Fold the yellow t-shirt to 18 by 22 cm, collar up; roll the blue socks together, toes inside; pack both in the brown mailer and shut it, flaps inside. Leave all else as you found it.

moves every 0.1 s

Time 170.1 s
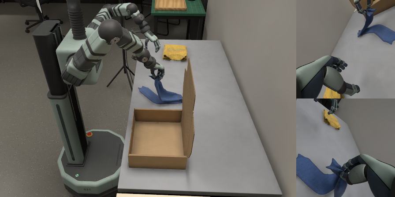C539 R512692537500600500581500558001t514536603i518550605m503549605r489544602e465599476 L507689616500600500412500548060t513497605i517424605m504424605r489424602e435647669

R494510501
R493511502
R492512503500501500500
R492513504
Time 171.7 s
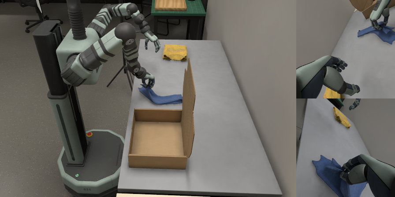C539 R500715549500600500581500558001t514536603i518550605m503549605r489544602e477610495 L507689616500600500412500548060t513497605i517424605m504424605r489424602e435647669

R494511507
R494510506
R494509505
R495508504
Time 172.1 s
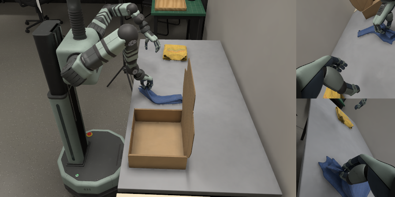C539 R498720552500600500581500559001t514536603i518550605m503549605r489544602e478613500 L507689616500600500412500548060t513497605i517424605m504424605r489424602e435647669

R496507504
R498504502
hold
hold
hold
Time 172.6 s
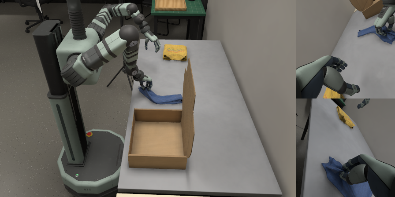C539 R497722554500600500581500559001t514536603i518550605m503549605r489544602e479615502 L507689616500600500412500548060t513497605i517424605m504424605r489424602e435647669

R497501501t502521489i499484494m500492497
R496502502t504532479i499477489m501488495
R496503503t504533478i498477488m501488494
R496503503t504532478
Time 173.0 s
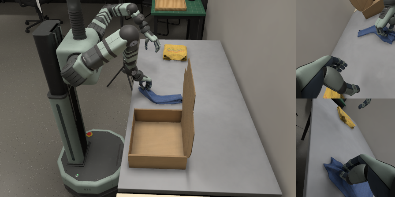C539 R496723555500600500581500559000t514536603i517550605m504547605r489544602e479616504 L507689616500600500412500548060t513497605i517424605m504424605r489424602e435647669

Rt502520489i500487494m500498498r500507501
R498500500t499491501i499509500m499515501r500518502
Rt498469502i499524500m499523501r500528500
Rt498464502i499527500m500521501r501522499
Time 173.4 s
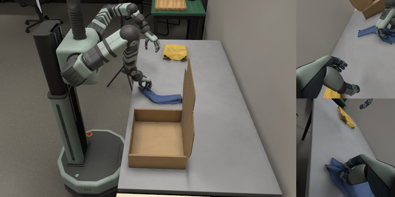C539 R495724555500600500581500559006t514535602i518553605m504555605r489555604e479616505 L507689616500600500412500548060t513497605i517424605m504424605r489424602e435647669

Rm500517499
Rt499488499i500507499r500508499
hold
Ri500499500m500501500
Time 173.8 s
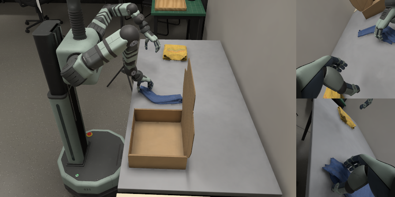C539 R495724555500600500581500559061t512503604i518576605m503576605r490575602e479616505 L507689616500600500412500548060t513497605i517424605m504424605r489424602e435647669

hold
hold
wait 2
R499493497500499500500t500501500i500499500m500499500r500499500
R499488495
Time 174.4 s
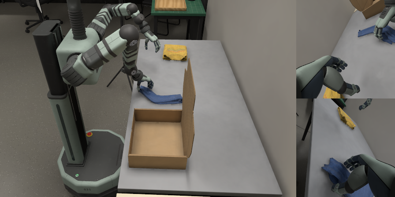C539 R495723555500600500580500559060t512503604i518576605m503576605r489576602e479615504 L507689616500600500412500548060t513497605i517424605m504424605r489424602e435647669

R499485495
R499486497
R499491499
hold
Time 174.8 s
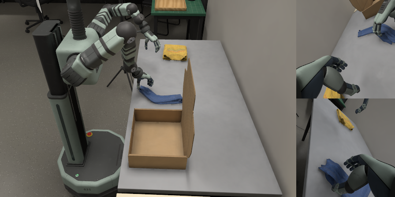C539 R495718554500600500580500560059t512503604i518575605m503575605r489576602e477611501 L507689616500600500412500548060t513497605i517424605m504424605r489424602e435647669

R500499500
Rt500503500i500498500m500498500r500499500
Rt500507500i500494500m500495500r500495500
Rm500495500
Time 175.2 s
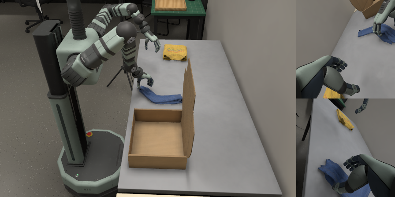C539 R495718554500600500580500560052t512507604i518572605m504572605r489573602e477611501 L507689616500600500412500548060t513497605i517424605m504424605r489424602e435647669

Rt500506500i500494500m500495500r500495500
Rt500505500i500495500m500495500r500495500
Rt500504500i500495500m500495500r500495500
Rt500504500i500495500m500495500r500495500
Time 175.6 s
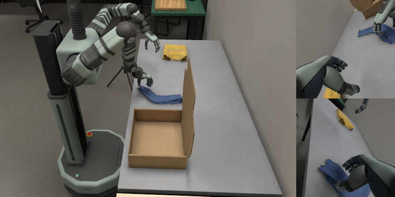C539 R495718554500600500580500560040t512513604i518565605m504566605r489567602e477611501 L507689616500600500412500548060t513497605i517424605m504424605r489424602e435647669

Rt500504500i500495500m500495500r500495500
Rt500504500i500495500m500495500r500495500
Rt500504500i500495500m500495500r500495500
Rt500503500i500495500m500495500r500494500
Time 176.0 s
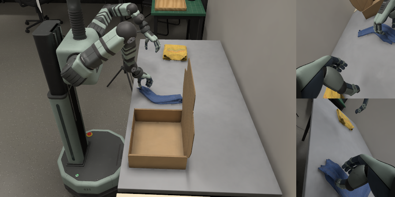C539 R495718554500600500580500560031t512517604i518560605m504561605r489562602e477611501 L507689616500600500412500548060t513497605i517424605m504424605r489424602e435647669

Rt500503500i500495500m500495500r500494500
Rt500503500i500495500m500495500r500494500
Rt500504500i500495500m500495500r500494500
Rt500504500i500495500m500495500r500494500
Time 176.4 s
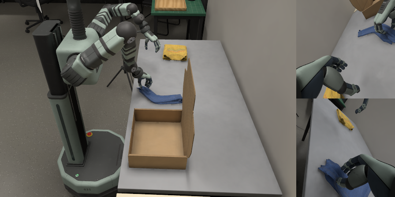C539 R495718554500600500580500560021t513521604i518553605m504554605r489554602e477611501 L507689616500600500412500548060t513497605i517424605m504424605r489424602e435647669

Rt500504500i500495500m500495500r500494500
Rt500504500i500495500m500495500r500494500
Rt500504500i500495500m500495500r500494500
Rt500504500i500495500m500495500r500494500
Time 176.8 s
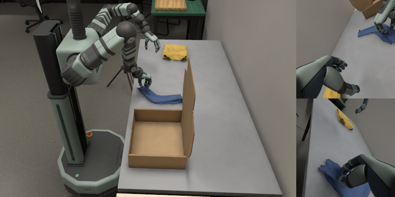C539 R495718554500600500580500560010t513525604i518548605m504548605r489546603e477611501 L507689616500600500412500548060t513497605i517424605m504424605r489424602e435647669

Rt500504500i500495500m500495500r500495500
Rt500504500i500495500m500495500
Rt500504500m500496500
Rt500505500
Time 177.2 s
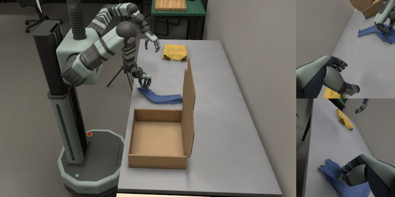C539 R495718554500600500580500560001t513530604i518543606m504543606r489543603e477611501 L507689616500600500412500548060t513497605i517424605m504424605r489424602e435647669

Rt500505500
R499500499t500505500
R499505499t500505500
R499511499t500505499i500496499m500498499
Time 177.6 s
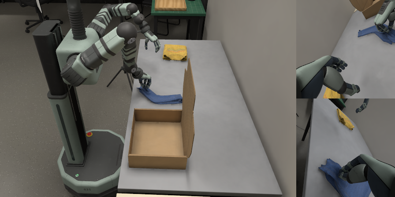C539 R495719554500600500580500560000t513534605i518543606m504542606r489542603e477612501 L507689616500600500412500548060t513497605i517424605m504424605r489424602e435647669

R499512499t502517492i499489495m500495497
R499511499t501509497i499494498m500497499
R498508499t501503499r500498500
R498505500t502508497i499492497m500497499r500496500
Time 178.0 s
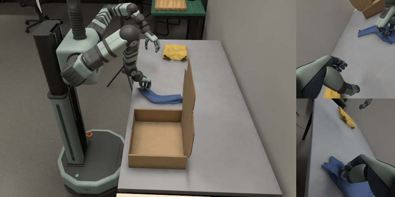C539 R495724554500600500580500560000t512535604i517542605m503541605r489542603e479616503 L507689616500600500412500548060t513497605i517424605m504424605r489424602e435647669

Rt501500499i500499499m500504500r499504501
Rt501485501i501517502m500518502r499518501
Rt501474500i501526501m499527502r499526500
Rt501476500i500527500m500525500r500525499
